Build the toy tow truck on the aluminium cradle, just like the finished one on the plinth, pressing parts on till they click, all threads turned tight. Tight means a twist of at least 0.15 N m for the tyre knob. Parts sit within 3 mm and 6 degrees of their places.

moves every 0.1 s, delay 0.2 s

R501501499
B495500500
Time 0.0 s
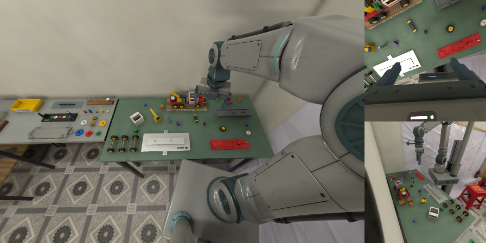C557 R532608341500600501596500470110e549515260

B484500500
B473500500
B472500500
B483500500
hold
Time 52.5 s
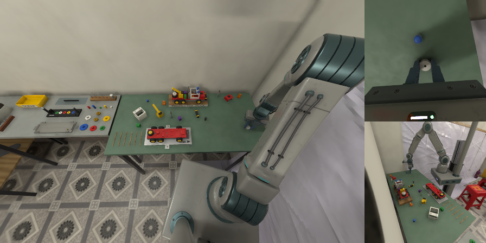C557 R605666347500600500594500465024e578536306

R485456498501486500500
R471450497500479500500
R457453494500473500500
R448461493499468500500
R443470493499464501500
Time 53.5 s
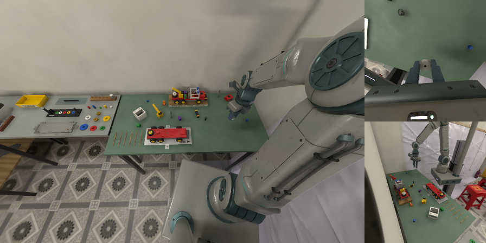C557 R565633343500600501585499553024e557518277

R438493493500454501500
R438494493500454501500
R438494493500454501500
R438493493500454501500
R437494493500454500500
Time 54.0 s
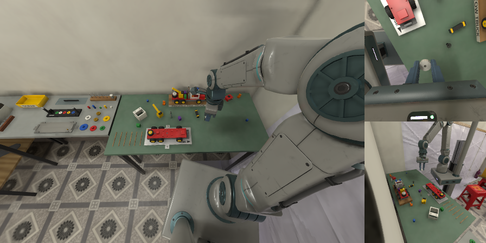C557 R532628340500600501518499598024e550516270

R436496493500454500500
R435498493500455500500
R435500492499457501500
R434504492500459501500
R435509493500461501500
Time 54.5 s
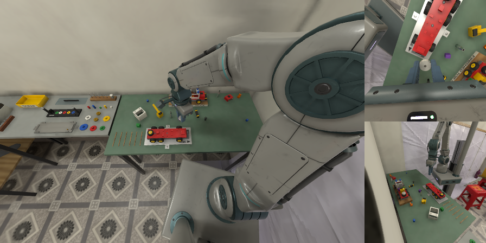C557 R498626337501600501440500580024e545518275

R437517493500465501500
R442526494500469501500
R454537495500474501500
R469543496500480501500e464530537
R485539498501487501500
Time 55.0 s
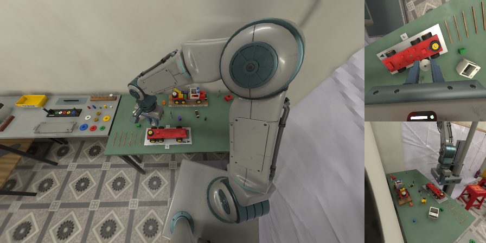C557 R465634334500600500404500528024e534526294

R495528499501493500500
R501514500
hold
R502501500500500501500
hold
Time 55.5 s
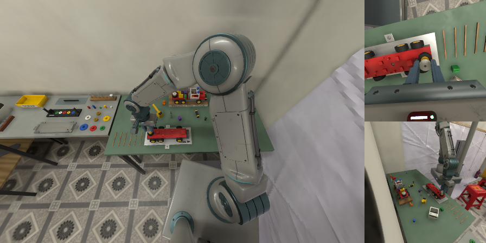C557 R458648333500600501401500511024e525534305

hold
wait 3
R502499500
hold
hold
hold
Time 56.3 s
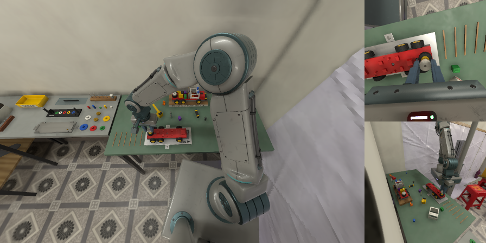C557 R459648333500600501401500511024e525534305

R501502499
R500504499
R500506499500500499500
R501507499
R502508499500500500500
R502507500
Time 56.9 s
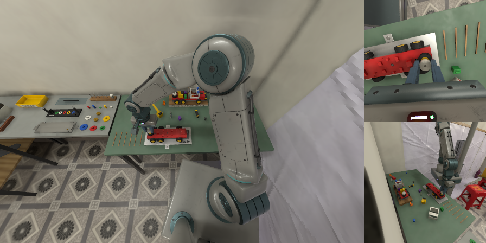C557 R458650333501600501401501511024e525535305

R501505500
hold
hold
R501501500500515500500
R501501500500531500500
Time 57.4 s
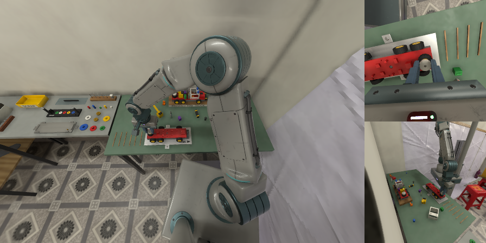C557 R459652333500600501401500511024e524536306

R501501500500545500500
R501501499500552500500
R501501499500556500500
R501502499500557500500
R501502499500557500500
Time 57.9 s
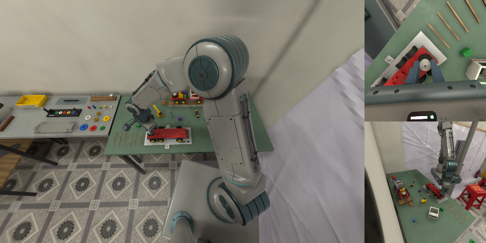C557 R459652333500600501429500570024e520534302

R501502500500557500500
R502502499500557500500
R502502499500558500500
R502502499500558500500
R501502499500557500500
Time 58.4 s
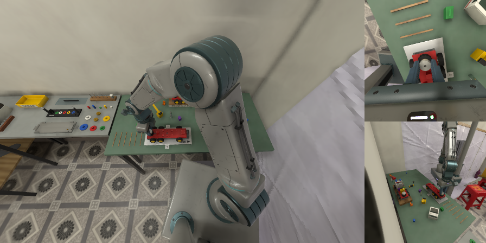C557 R458652333500600500523500597024e515532295

R501502499500557500500
R501502499500557500500
R501502499500557500500e478507487
R501502499500557500500
R501502499500557499500
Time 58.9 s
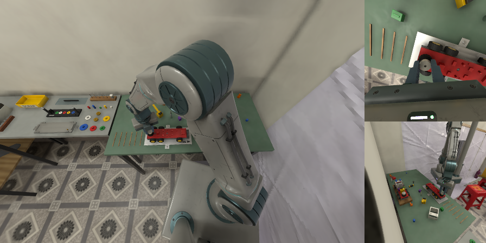C557 R458652333500600500595500531024e509532289

R501502499500557499500
R501502499501557499500
R501502499500557499500
R501502499500558500500
R501502499500558500500
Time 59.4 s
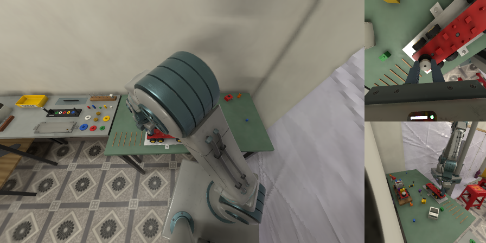C557 R458652333500600501576500435024e503533282

R501502499500557499500
R501502499500555500500
R501502500500546500500
R501502500500534500500
R501502500500518500500
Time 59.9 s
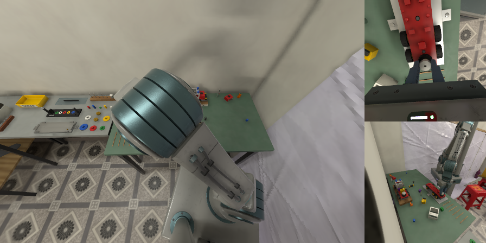C557 R459651333500600501486501401024e497534275

hold
hold
R501502500500500500512
hold
hold
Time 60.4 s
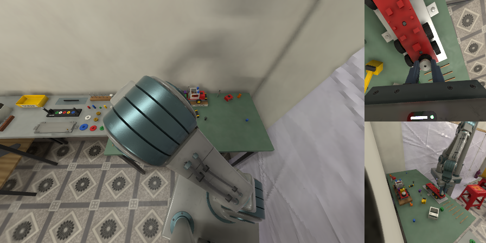C557 R459651333500600500464500407024e495535273

hold
R501500499500497500500
R501500499500485500500
R501500500500470500500
R501501500500455500500
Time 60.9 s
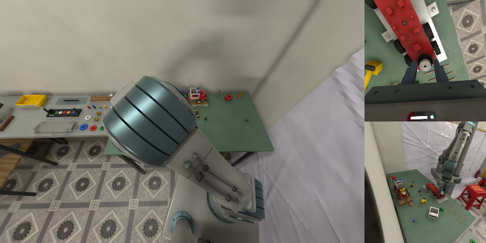C557 R459652333500600500467500406036e494535273

R501501500500447500500
R501500499499443500500
R502500500499442500500
R501500500500442500500e502503514
R501500500500442500500
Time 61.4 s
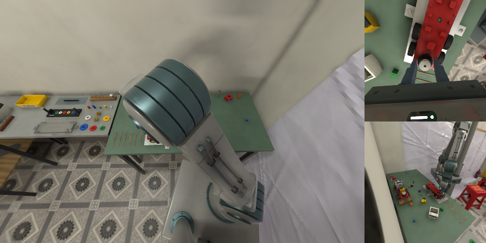C557 R458652333501600500550500414036e500533279

R501500499499442500500
R502501500499442500500
R502501500499442501500
R501501499500442501500
R501500500500442500500
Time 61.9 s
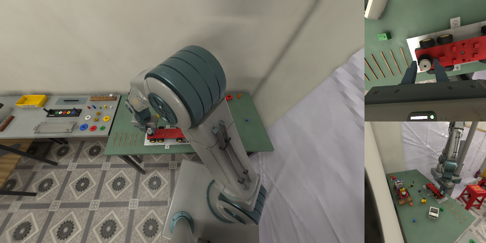C557 R459652333501600500600499499036e506532285

R501500499500442500500
R501500500500442500500
R501501500500442500500
R501501500499442500500e501508516
R501501500499442500500
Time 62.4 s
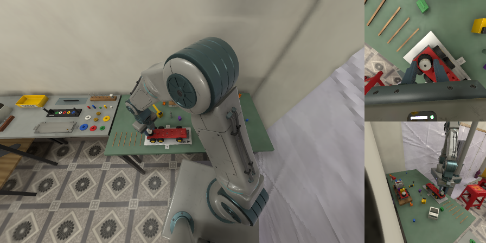C557 R459652333500600501551499586036e512532292

R501500499500442500500
R501500499500442500500
R501501499500442500500
R501501500500442500500
R502500500499442500500
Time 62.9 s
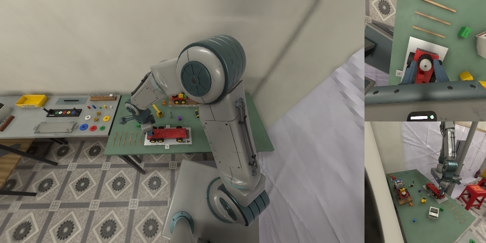C557 R458652333501600501452500588036e517533298

R501500500499442500500
R501500500500442501500
R501501500500444501500
R502501500500454500500
R501500500500466500500
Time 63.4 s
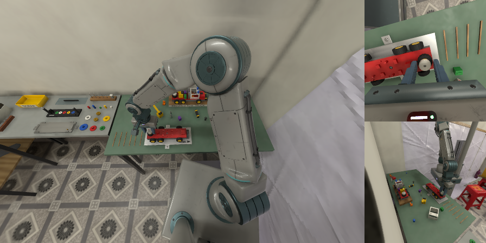C557 R459652333500600501400500503036e524536307

R501500499500482500500
R501500499500494500500
hold
hold
R502500500500500500464
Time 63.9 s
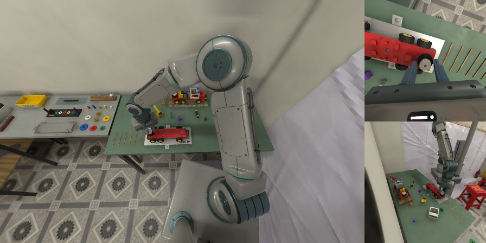C557 R458652333500600501407501462036e527538311

hold
hold
hold
R501501499500503500500
R501501499500515500500
R501501499500530501500
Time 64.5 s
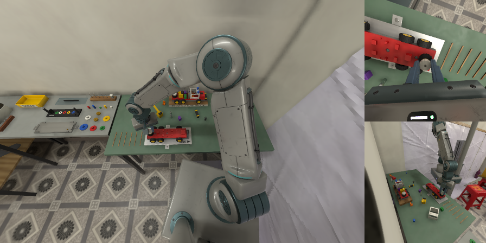C557 R459652333501600501407501462023e527538311

R501501499500544501500
R501501500500553500500e479499488
R501501500500557500500
R501501500501558500500
R501501499500558500500
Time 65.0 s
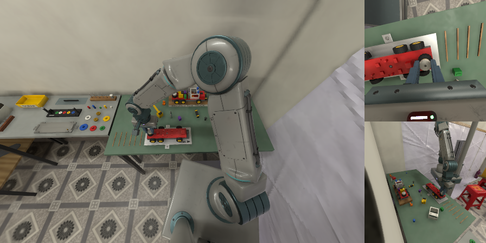C557 R458652333501600500402501520023e523536306

R501501499500558500500
R501501499501558500500
R501501499501558500500
R501501500500558500500
R501501500500558500500
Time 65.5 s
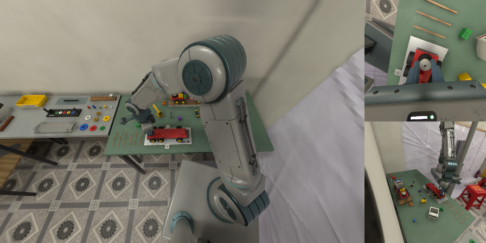C557 R458652333500600500467500594023e517533298

R501501500500558500500
R501501500501558499500
R501501500500558499500
R501501500501558500500
R501501499501558500500e478506487
